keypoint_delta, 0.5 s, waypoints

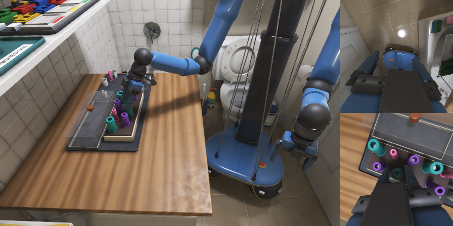R -225 561 726, -45 87 -23, -46 0 89, 45. L 401 629 432, 0 100 0, -89 0 46, 94. Camera 683, -3 66 75, 100 4 0

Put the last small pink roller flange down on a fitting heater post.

R470452563482501525505500507 L500500500500500500500500500
